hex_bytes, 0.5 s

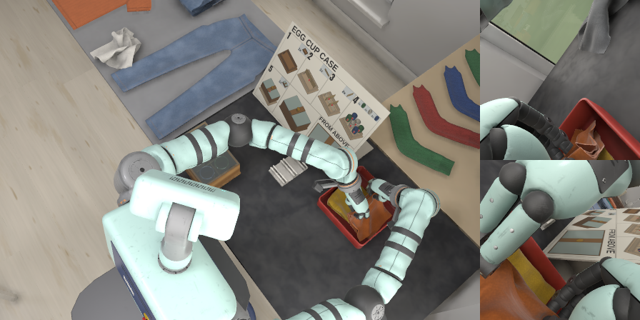R 395 1142 432, 10 99 11, -60 -3 80, 0, tips 14 36 102, 18 48 104, 3 49 104. L 329 1142 383, 13 99 5, -62 4 79, 2, tips 13 -34 103, 18 -49 105, 4 -49 104. Base. Camera 1228, 0 90 43, 100 0 0

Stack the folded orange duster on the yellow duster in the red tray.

7F98C1869800800800FFF8008008008008008008008008007EB8CA8647F77F7800FFF800800800800800800800800800800800800
